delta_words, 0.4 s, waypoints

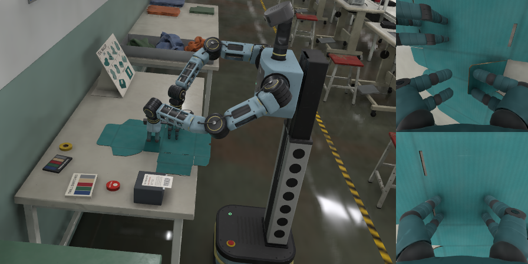R -37 1011 1808, 0 100 0, -6 0 -100, 75, tips 19 -45 131, 19 47 131, -19 47 131, -19 -45 131. L -125 971 1695, 3 89 46, -4 46 -88, 30, tips 19 24 110, 19 -22 109, -19 -22 109, -19 24 110. Base. Camera 1807, 4 48 87, 100 -8 0

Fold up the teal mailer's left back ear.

R down 13 tipaway 0 open 1t500502500i500501501m500503501r500499501 L down 36 away 22 tipaway 0 open 2t500501500i500500500m500500500r500499500 B500500500
